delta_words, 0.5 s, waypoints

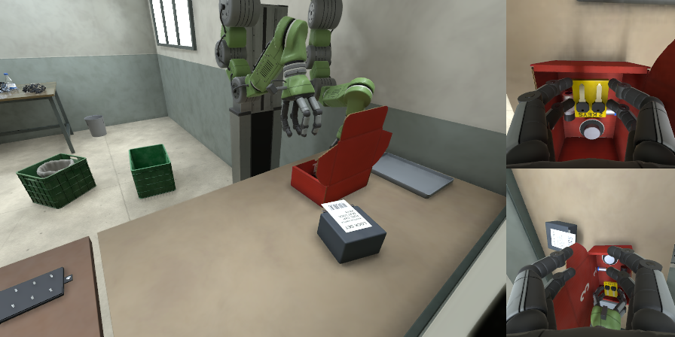R 140 238 630, 16 94 -30, -42 34 84, 50, tips 19 -33 146, 18 33 146, -18 33 146, -18 -33 146. L 350 408 762, 6 100 4, 54 0 -84, 51, tips 19 33 146, 18 -34 146, -18 -33 146, -18 34 146. Base. Camera 488, 0 50 87, 100 -1 0

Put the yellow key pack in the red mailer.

R away 1 open 1t500500500i500500500m500500500r500500500 L right 2 down 50 tipnear 1 tipleft 1 close 15t500492498i500514497m500512498r500486497 B500500500
